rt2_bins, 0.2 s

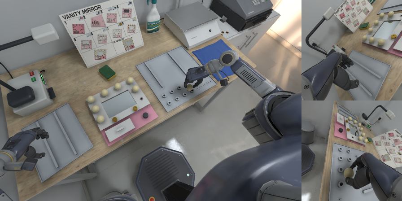R 394 -296 956, 1 0 -100, 48 88 1, 17, tips 15 23 124, 15 67 126, 7 44 66, -10 40 59, -21 40 53. L 416 420 1043, 0 0 -100, -94 34 0, 52, tips 15 -14 124, 20 -79 125, 4 -81 126, -13 -81 122, -28 -82 109. Base. Camera 153 118 1611, 37 -24 -90, -49 -87 3

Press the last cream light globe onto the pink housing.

0 141 168 132 128 128 128 250 128 128 128 128 128 128 128 128 128 128 128 128 128 128 128 128 128 128 128 128 128 119 128 128 128 128 128 128 128 128 128 128 128 128 128 128 128 128 128 128
